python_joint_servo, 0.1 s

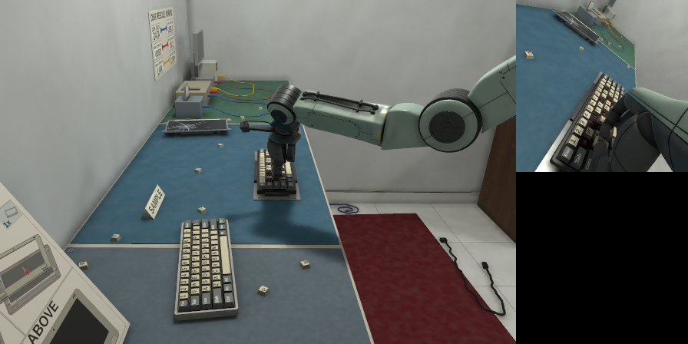R joints 49 41 52 -33 -76 63, 480 -593 41, -1 0 -100, -32 -95 1, 3, tips 23 39 129, 25 68 132, 8 54 76, -14 51 67. Torso joints 705. Base. Camera 814 379 505, -25 -88 -41, -96 28 0
arm.servo_j([0.852, 0.709, 0.915, -0.570, -1.318, 1.101])
arm.gripper.move(0.003)
arm.move_thumb(0.023, 0.039, 0.129)
arm.move_index(0.025, 0.068, 0.132)
arm.move_middle(0.008, 0.054, 0.076)
arm.move_ring(-0.014, 0.051, 0.067)
torso.move(0.705)
base.move(0.000, 0.000, 0.000)

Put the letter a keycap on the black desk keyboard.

arm.servo_j([0.856, 0.709, 0.883, -0.572, -1.287, 1.117])
arm.gripper.move(0.000)
arm.move_thumb(0.024, 0.044, 0.126)
arm.move_index(0.025, 0.063, 0.130)
arm.move_middle(0.008, 0.054, 0.077)
arm.move_ring(-0.014, 0.051, 0.068)
